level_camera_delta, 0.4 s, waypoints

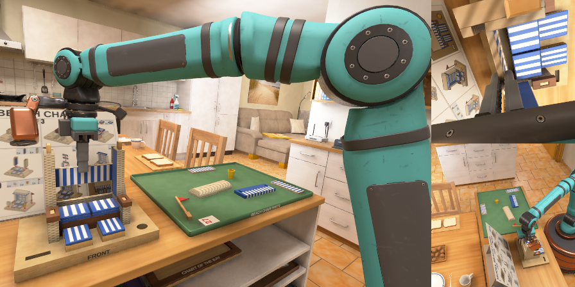R -305 184 537, 0 100 0, 61 0 -79, 7. Base. Camera 1136, 2 18 98, 100 -9 0

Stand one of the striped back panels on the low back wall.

R500528500500500500493
